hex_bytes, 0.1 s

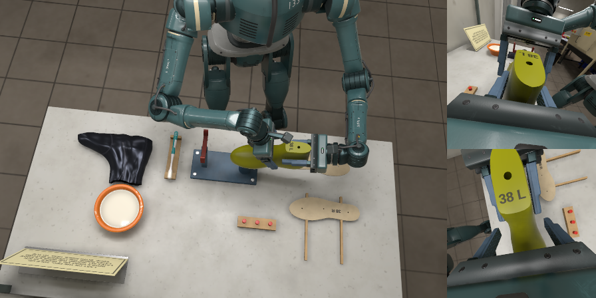R 203 1140 442, 46 89 -5, -10 0 -99, 90. L 238 1129 435, -97 22 10, 11 0 99, 51. Base. Camera 1346, 4 93 37, 100 -4 0

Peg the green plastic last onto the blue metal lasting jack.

7D57FF71B8008008002E38008008008008008009F5800800800
